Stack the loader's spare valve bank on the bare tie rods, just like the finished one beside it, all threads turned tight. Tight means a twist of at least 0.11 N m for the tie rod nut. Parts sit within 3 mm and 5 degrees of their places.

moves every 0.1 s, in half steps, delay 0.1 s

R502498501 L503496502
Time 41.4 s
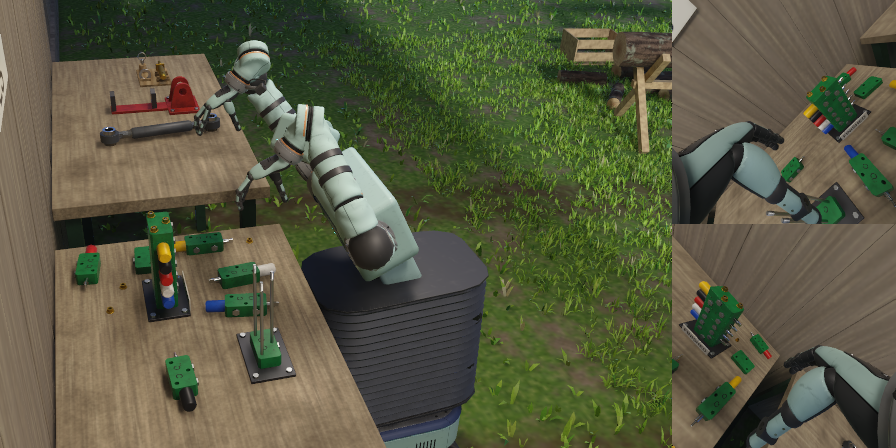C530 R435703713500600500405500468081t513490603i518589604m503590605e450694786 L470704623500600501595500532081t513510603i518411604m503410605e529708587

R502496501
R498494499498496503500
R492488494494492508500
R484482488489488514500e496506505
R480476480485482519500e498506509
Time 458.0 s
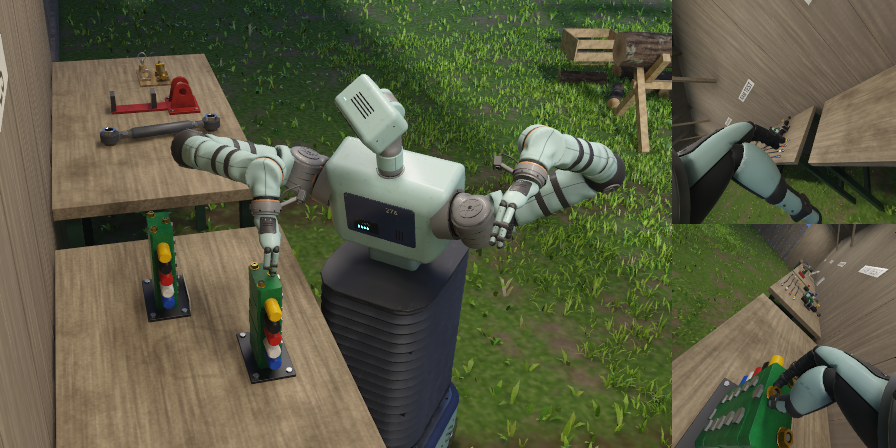C530 R477729595499600499508500400003t512528605i515548606m506538558e424697672 L588687567485594470543533584081t513511603i520412605m505410605e658686640

Rt501495500i499505500
Ri500504500
Rt496497500i504502500
Rt491501500i508499500
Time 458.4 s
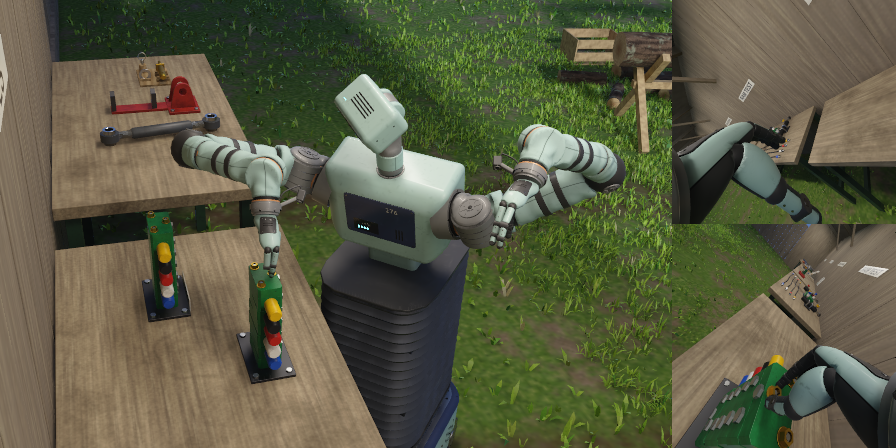C530 R477729595499600499508500400008t514525605i513552606m506538558e424697672 L588687567485594470543533584081t513511603i520412605m505410605e658686641

Rt489504500i510496500
Rt492506499i507495499
Rt499508499i502493499
Rt506510499i497490498
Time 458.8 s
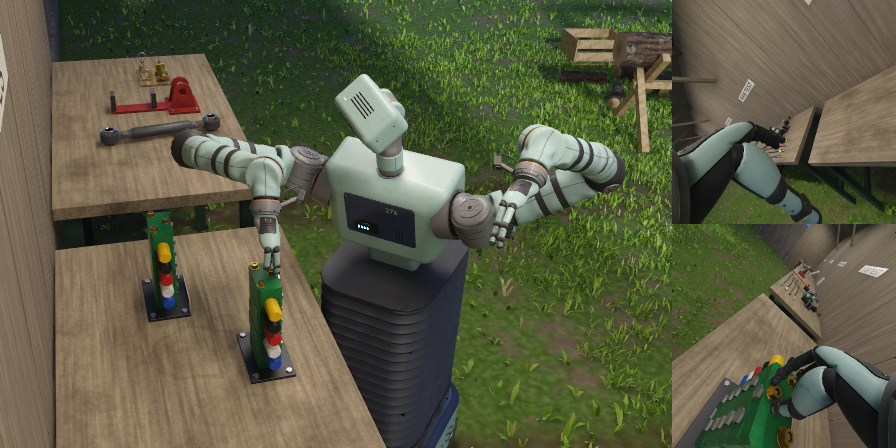C530 R477729595499600500508500400005t504527605i523549606m506538558e424697672 L588687567485594470543533584081t513511603i520412605m505410605e658686640

Rt509512498i494488496
Rt510507499i495491497
hold
Rt510508498
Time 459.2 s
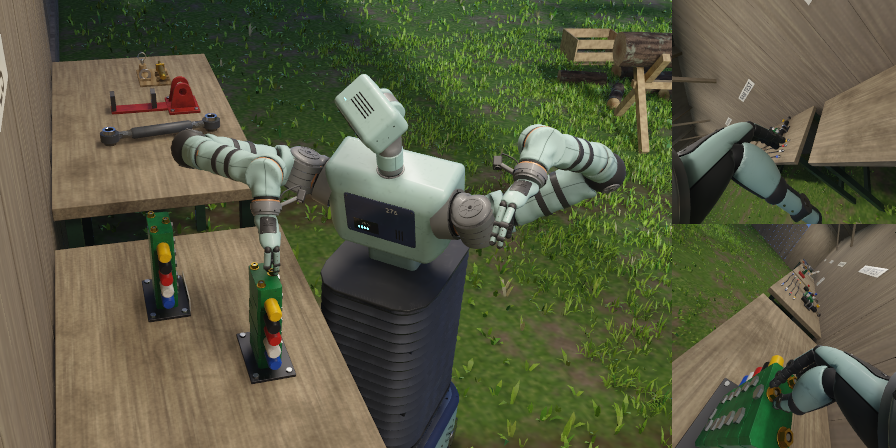C530 R477729595499600499508499400000t506531605i520545606m506538558e424697672 L588687567485594470543533584081t513511603i520412605m505410605e658686641

Rt509509497i497491496
Rt509510496i496490495
hold
Rt508512496
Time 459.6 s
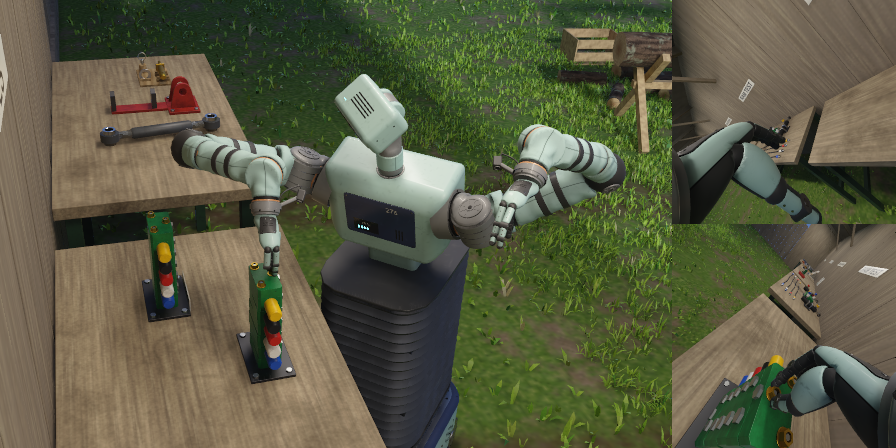C530 R477729595499600499508499400001t509529605i518547606m506538558e424697672 L588687567485594470543533584081t513511603i520412605m505410605e658686640

Ri499488496
hold
Rt502499500i498501500
Rt502496500i499504500
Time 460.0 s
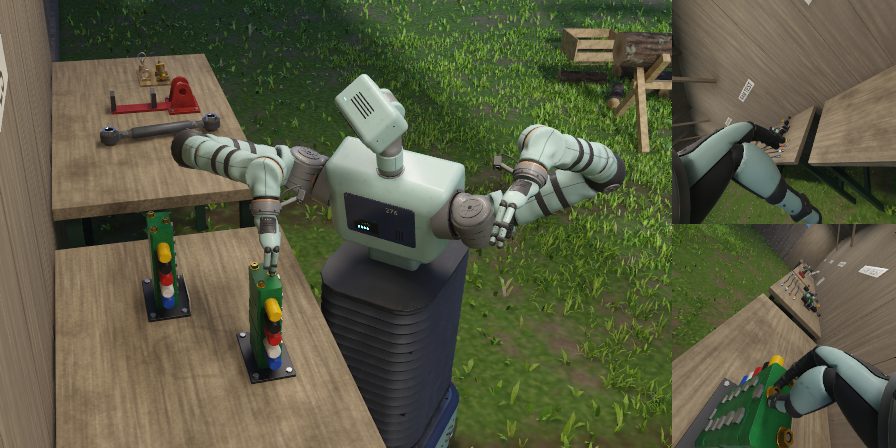C530 R477729595499600499508499400003t513528605i514549606m506538558e424697672 L588687567485594470543533584081t513511603i520412605m505410605e658686640

Rt501495499i499504499
Rt498497499i502503499
Rt493499500i506501500
Rt490503500i510498500
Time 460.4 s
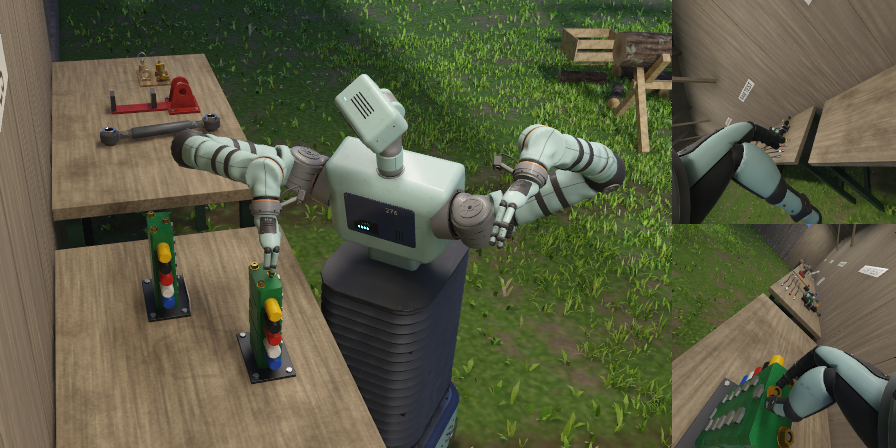C530 R477729595499600500508500400008t514524604i513552605m506538558e424697672 L588687567485594470543533584081t513511603i520412605m505410605e658686640

Rt490505500i509496500
Rt496507500i505494500
Rt503509499i498491498
Rt508512498i494487496
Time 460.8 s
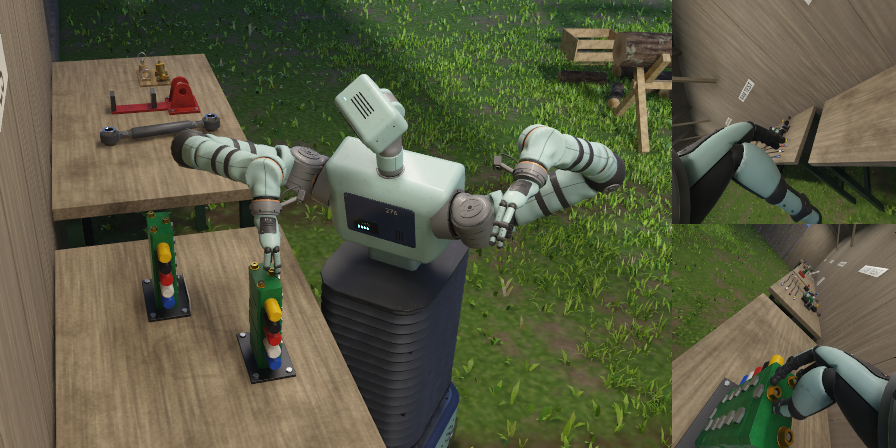C530 R477729595499600500508500400003t503528604i524549605m506538558e424697672 L588687567485594470543533584081t513511603i520412605m505410605e658686640

Rt511508499i495490497
hold
Rt510507498i497492497
Rt509509497i496491496
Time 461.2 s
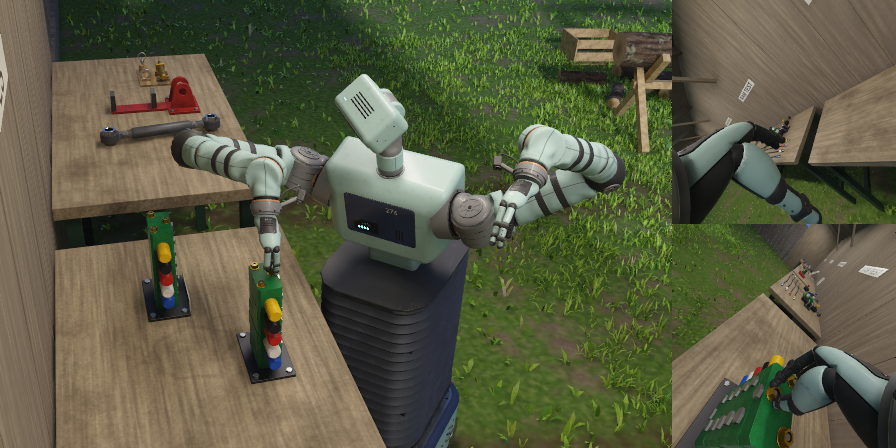C530 R477729595499600499508500400000t507530605i521546606m506538558e424697672 L588687567485594470543533584081t513511603i520412605m505410605e658686640

hold
Rt508510496i496490495
Rt508511496i497489495
Rt508512496
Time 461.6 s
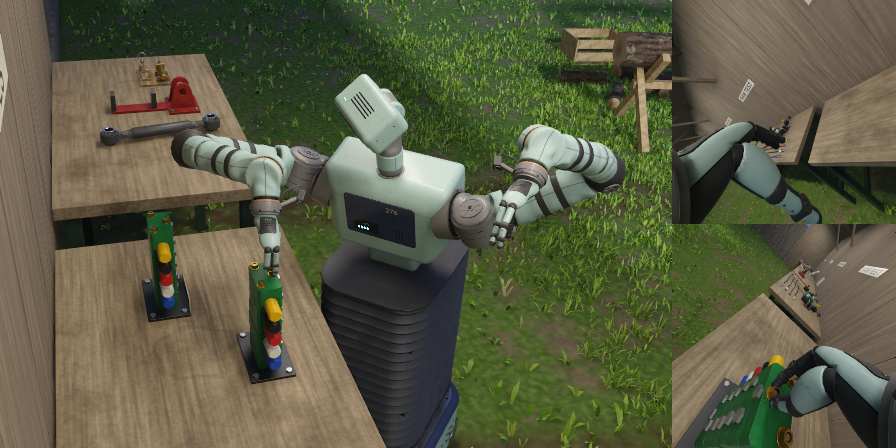C530 R477729595499600499508500400001t510529605i517548606m506538558e424697672 L588687567485594470543533584081t513511603i520412605m505410605e658686640

hold
Rt502500500i499500500
Rt501498500i499502500
Rt501495500i499504500
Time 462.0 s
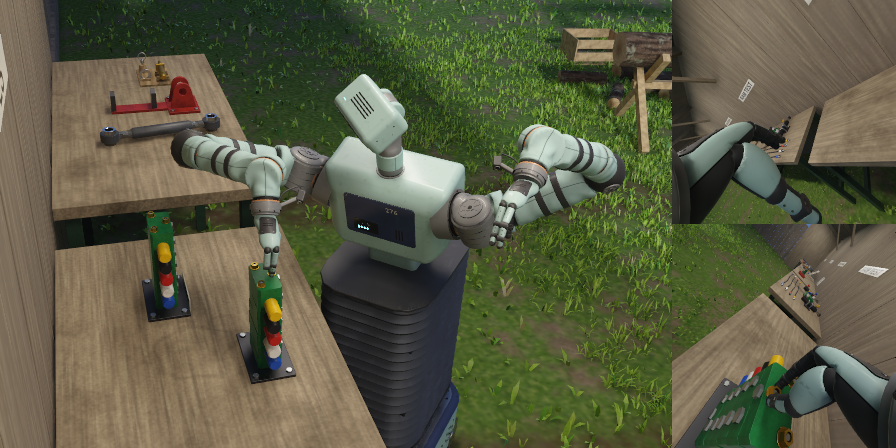C530 R477729595499600499508500400003t514528605i514549606m506538558e424697672 L588687567485594470543533584081t513511603i520412605m505410605e658686641

R501498503t500496499i501503499
Rt495498500i505502500
Rt491502500i509499500
Rt489505500i510496500
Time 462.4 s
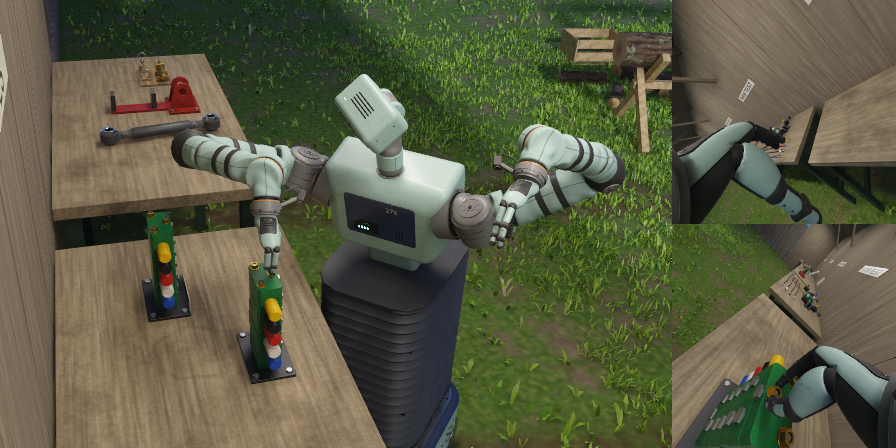C530 R477729595499600499508500400009t513524604i515552605m506538558e424697672 L588687567485594470543533584081t513511603i520412605m505410605e658686641

Rt493506500i507494500
Rt500508499i501492499
Rt506511498i495489497
Rt509512498i493488496
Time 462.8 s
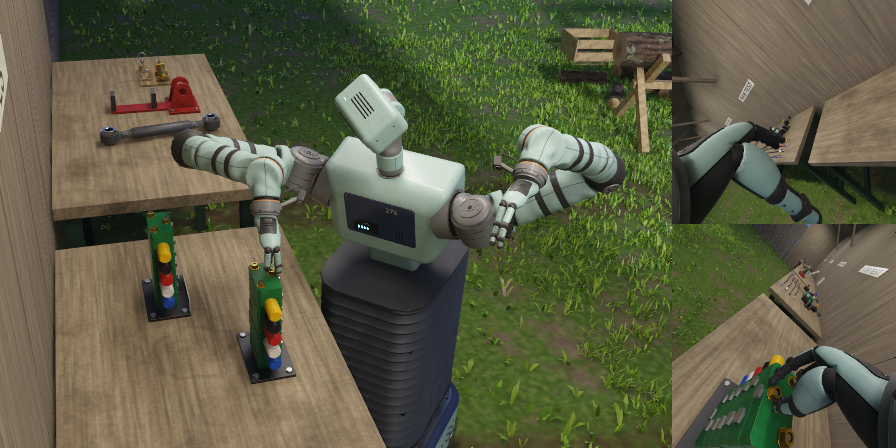C530 R477729595499600499508500400001t504529605i524547605m506538558e424697672 L588687567485594470543533584081t513511603i520412605m505410605e658686640

Rt510507499i495492497
hold
Rt510508498
Rt509510497i497491496
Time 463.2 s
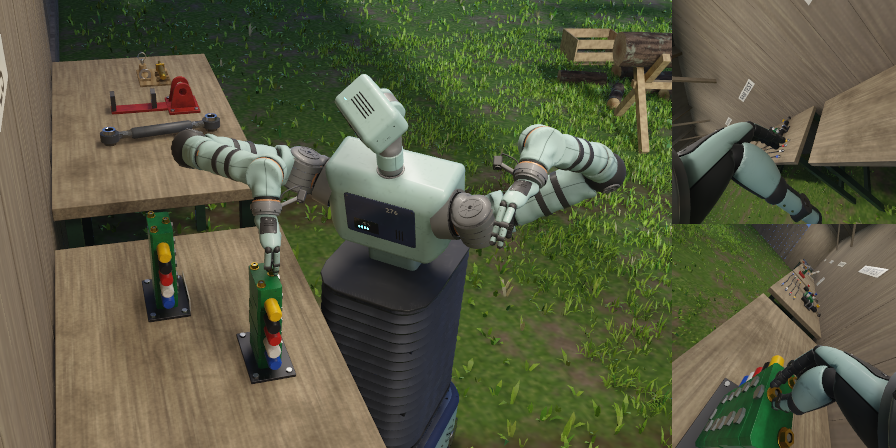C530 R477729595499600499508499400000t507530605i520546606m506538558e424697672 L588687567485594470543533584081t513511603i520412605m505410605e658686640

Rt509511496
Rt509511496i497490496
Ri497489495
Rt508512495
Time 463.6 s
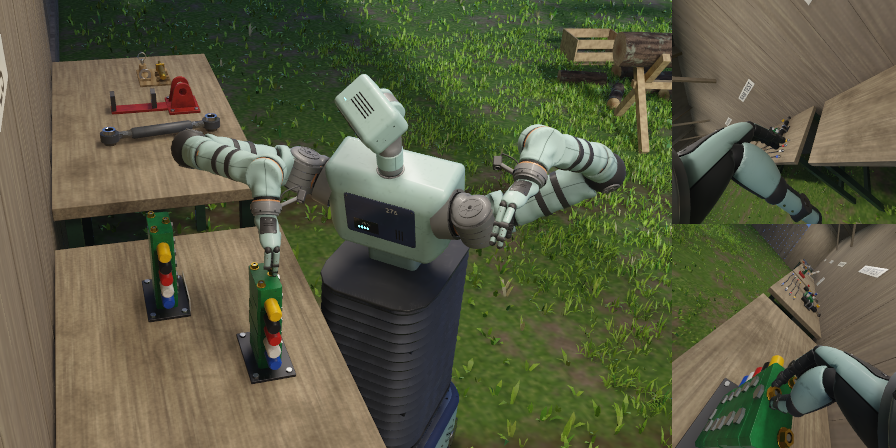C530 R477729595499600499508500400001t509529605i518547606m506538558e424697672 L588687567485594470543533584081t513511603i520412605m505410605e658686640

hold
Rt502499500i499501500
Rt501496500i499504500
Rt500496500i499505500
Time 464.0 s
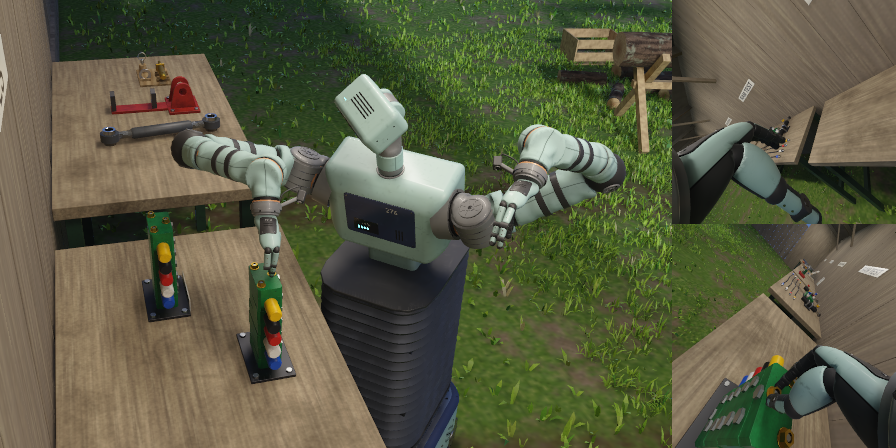C530 R477729595499600499508500400003t514528605i513549606m506538558e424697672 L588687567485594470543533584081t513511603i520412605m505410605e658686640

Rt497497500i503503500
Rt492500500i507500500
R499498502t489503500i510497500
Rt491505500i509495500
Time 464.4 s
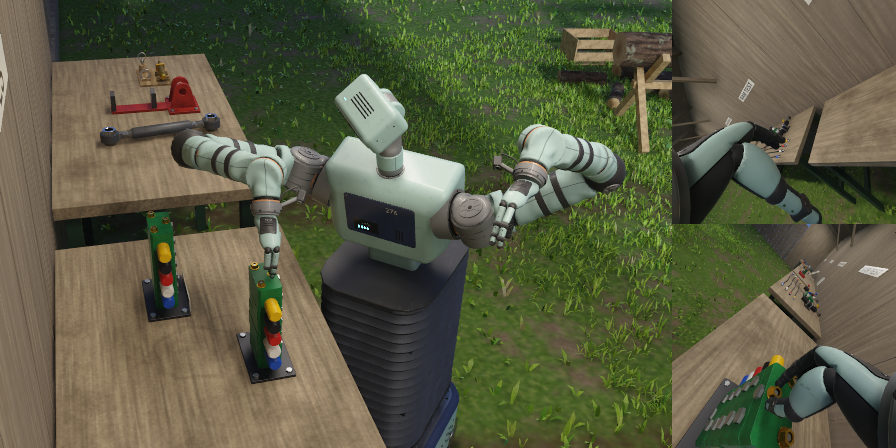C530 R477729595499600499508500400009t511524605i516553606m506538558e424697672 L588687567485594470543533584081t513511603i520412605m505410605e658686640

Rt497507499i503494499
Rt504510499i497490498
Rt509512498i494487496
Rt510508499i495491497
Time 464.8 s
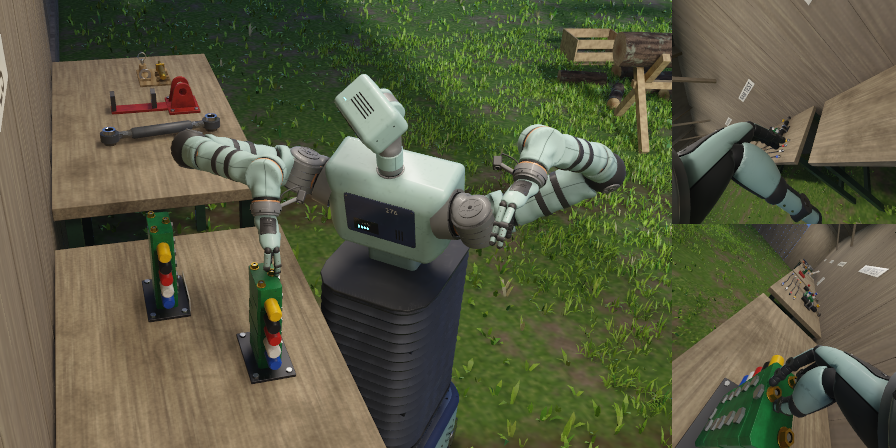C530 R477730595499600499508500400000t504530604i523546605m506538558e424697672 L588687567485594470543533584081t513511603i520412605m505410605e658686640

Rt510507499
Rt510508498
hold
Rt509510497i497491496
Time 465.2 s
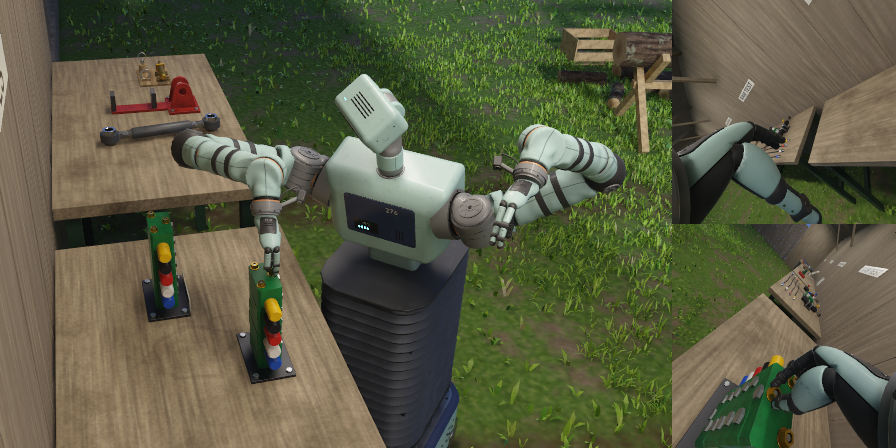C530 R477729595499600499508499400000t507530605i520546606m506538558e424697672 L588687567485594470543533584081t513511603i520412605m505410605e658686640

Rt509511496
Ri497489495
Rt509512495
hold
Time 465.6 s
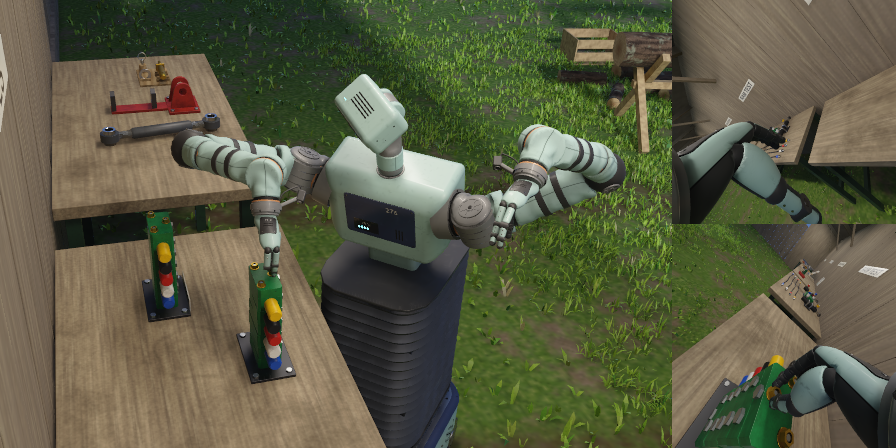C530 R477729595499600499508499400002t510529605i517548606m506538558e424697672 L588687567485594470543533584081t513511603i520412605m505410605e658686640

Rt504500500i498501500
Rt503497500i498504500
Rt502496500i498505500
Rt499497499i500503499
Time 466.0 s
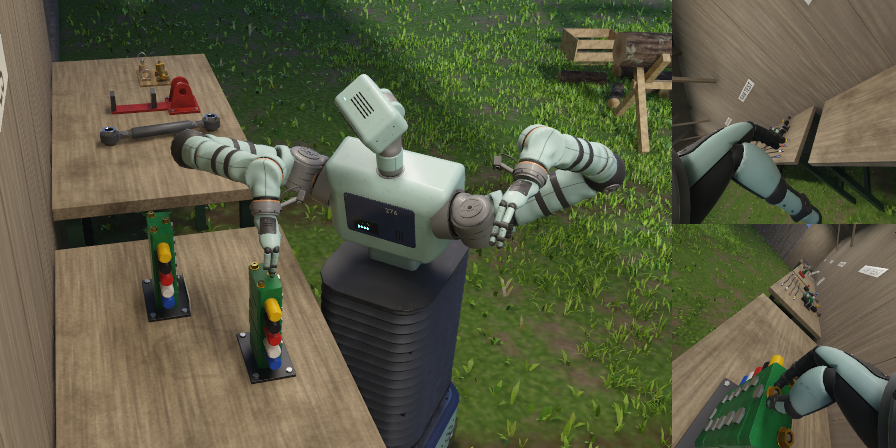C530 R477729595499600499508500400005t513527605i514550606m506538558e424697672 L588687567485594470543533584081t513511603i520412605m505410605e658686640

Rt494499500i505501500
Rt490502500i509498500
Rt490504500i510496500
Rt494506500i505494500
